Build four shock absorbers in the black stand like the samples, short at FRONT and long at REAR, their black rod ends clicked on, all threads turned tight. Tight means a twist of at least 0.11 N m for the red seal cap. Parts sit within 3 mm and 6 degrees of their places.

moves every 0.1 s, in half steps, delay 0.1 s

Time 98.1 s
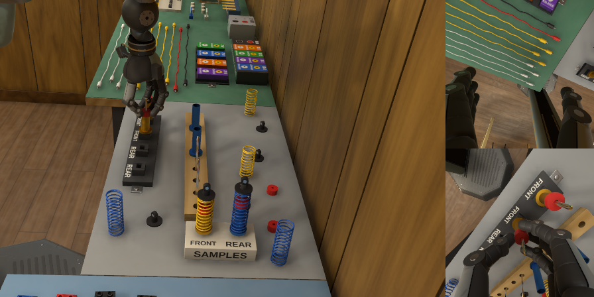C533 R466634491503600503568496573018t500484644i523507644m500520647r477507644e491534428 L446592588500600500537500407126t500576645i523426647m500426647r477426647e380502617

Ri500502500m500500499r500502500
R500500498500498500500t500498500i500502501m500500499r500502501
R500500498500492500500i500503500r500503500
R500498498500480500500t500496500i500504500m500502500r500504500
R500498498502444500500t500492500i500511501m500506500r500510501
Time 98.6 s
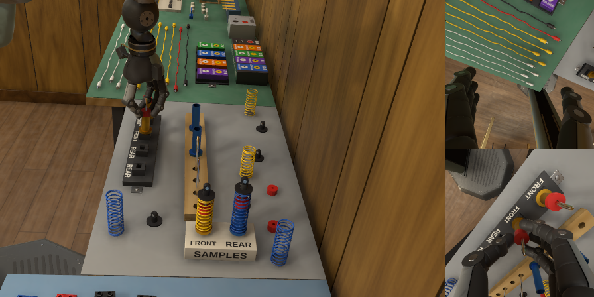C533 R466634491503600503565496576022t500482645i523509644m500522647r477510644e491534427 L446592588500600500537500407126t500576645i523426647m500426647r477426647e380502617

R500500498502408500500t500491500i500512502m500506500r500512502e498492492
R502500496500390500500t500494500i500510502m500503500r500510502
R502498498500388500500t500498500i500506501m500499500r500507501
R502498498502386500500i500504501r500504501e498488494
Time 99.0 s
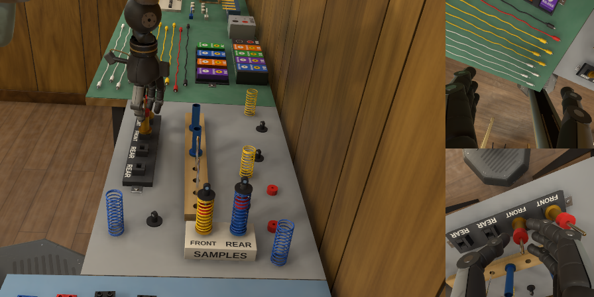C533 R466634490500600504514496599034t500475645i523520646m500527647r477520645e491532426 L446592588500600500537500407126t500576645i523426647m500426647r477426647e380502617

R502498498502386500500m500498500
R502498500502388500500
R502500500500388498500m500499500e501488512
R502500500500388498500
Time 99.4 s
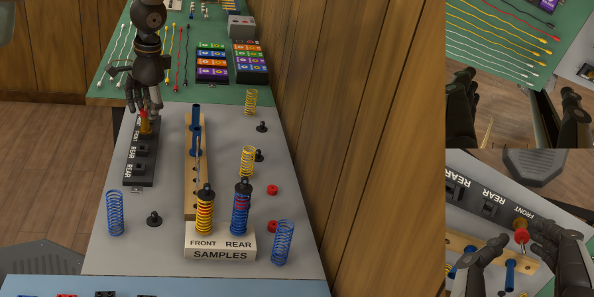C533 R467634490497600503427496568033t500474645i523524646m500525647r477524646e490529427 L446592588500600500537500407126t500576645i523426647m500426647r477426647e380502617

R500498502500388500500e499480518
R500498500502386500500
R500498500502388500500e495478522
R498500500500388500500
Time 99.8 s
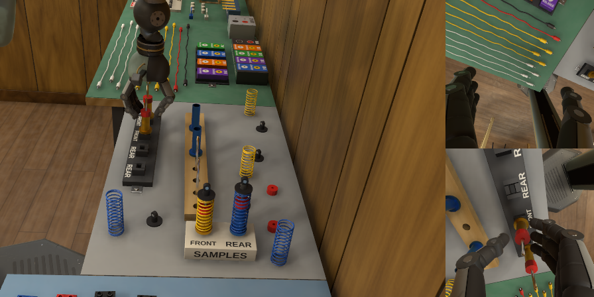C533 R468634491496600500400496492032t500474645i523524647m500524647r477524646e489525431 L446592588500600500537500407126t500576645i523426647m500426647r477426647e380502617

R498498502500386500500
R496500500502388500500
R496498500502388500500e495480520
R496498500502388500500
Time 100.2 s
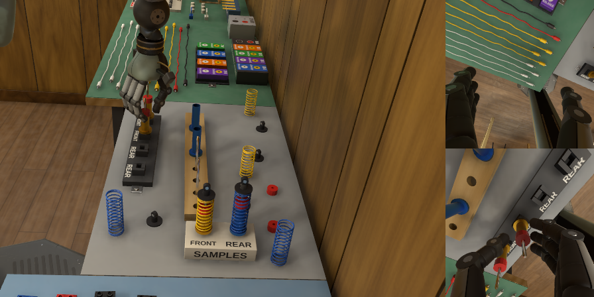C533 R468634491497600497432496427032t500474645i523524647m500524647r477524646e489523435 L446592588500600500537500407126t500576645i523426647m500426647r477426647e380502617

R496498500502386500500
R496500498502386500500e493482518
R496500498502388498500
R496498496502388498500
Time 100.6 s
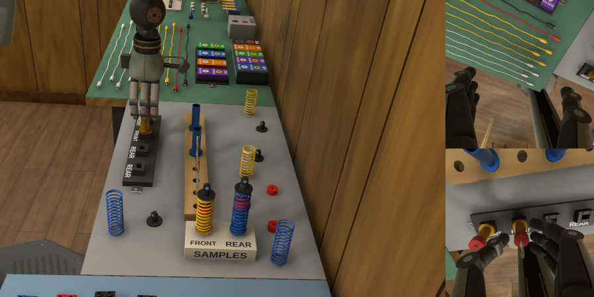C533 R467634492500600496510496401032t500474645i523524647m500524647r477524646e487518439 L446592588500600500537500407126t500576645i523426647m500426647r477426647e380502617

R496498496500392500500e492482510
R496500496500410500500
R498498498500430500500
R498498496500462500500
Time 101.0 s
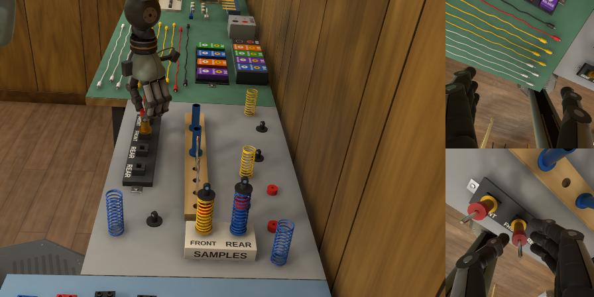C533 R467634492503600497580496441032t500474645i523524647m500524647r477524646e486514441 L446592588500600500537500407126t500576645i523426647m500426647r477426647e380502617

hold
R498500498502498500500
hold
hold
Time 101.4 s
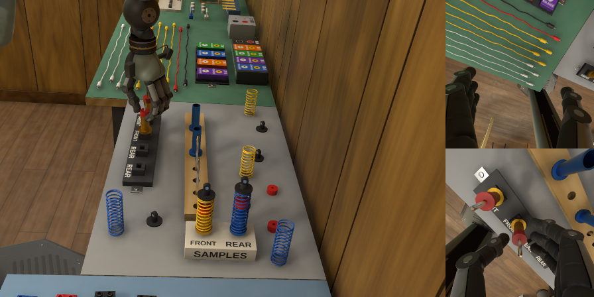C533 R467634491504600498586496450032t500474645i523524647m500524647r477524646e486514441 L446592588500600500537500407126t500576645i523426647m500426647r477426647e380502617

R498498496500498500500t500501500i500498500m500498500r500499500
R498498496500496500500t500505500i500495500m500495500r500495500
Rt500508500
R498500498t500505500i500495500m500495500
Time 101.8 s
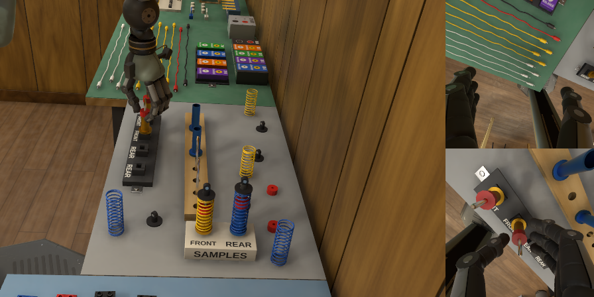C533 R466634491504600498587496452027t500476645i523521647m500522647r477521646e486514441 L446592588500600500537500407126t500576645i523426647m500426647r477426647e380502617

Rt500505500i500495500m500495500r500495500
Rt500500501i500495500m500499500
Rr500496500
R498500498t500506498i500498499m500496499r500499499
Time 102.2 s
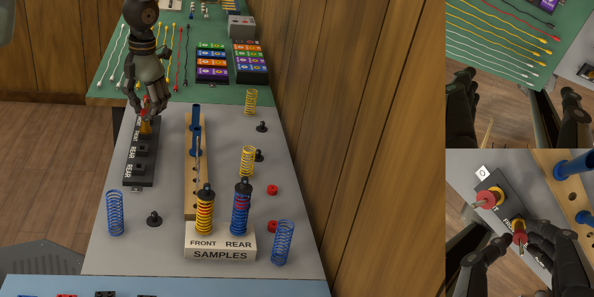C533 R466634491504600498587496452022t500480645i523516647m500519647r477517646e486514441 L446592588500600500537500407126t500576645i523426647m500426647r477426647e380502617

Rt500513495i500496498m500493498r500496498
R496500500500508500500t500518492i500494497m500490496r500494497
R498500500500546500500t500515493m500489496r500495498
R500498500500590500500t500513495i500496499m500485496r500496499e504510500
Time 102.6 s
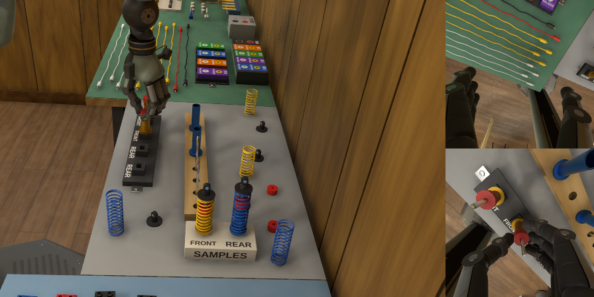C533 R466635491504600498586496449019t500484644i523512645m500521647r477513645e486514441 L446592588500600500537500407126t500576645i523426647m500426647r477426647e380502617

R502498498498610500500t500510496m500483495
R502500500498614500500
R502500498500614500500i500498500m500481494r500499500
R502500496500614500500r500499500e507518482
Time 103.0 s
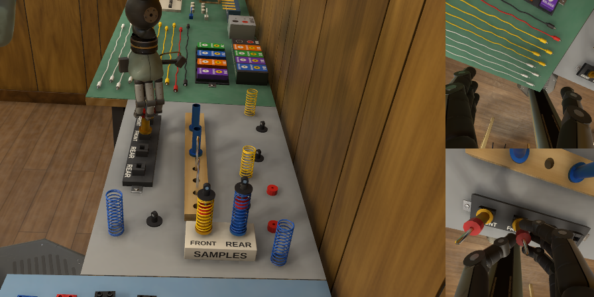C533 R466635492501600496518496402018t500487643i523508644m500522648r477509644e488519439 L446592588500600500537500407126t500576645i523426647m500426647r477426647e380502617

R502500496500614500500
R502500496500614500500
R502500496498616500500e507520480
R500500496498614500500
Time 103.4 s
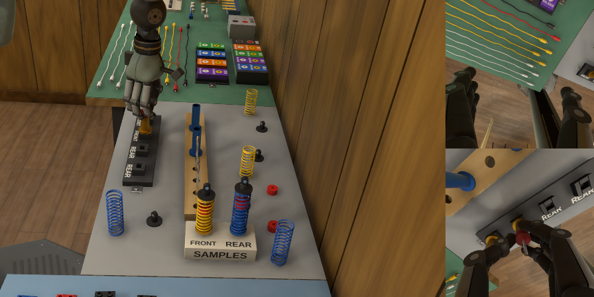C533 R467635491498600497446496416018t500487643i523507644m500522648r477508644e489522435 L446592588500600500537500407126t500576645i523426647m500426647r477426647e380502617

R500500496500614500500
R498500496500614500500e503516478
R498500494500614500500
R498498496500614500500
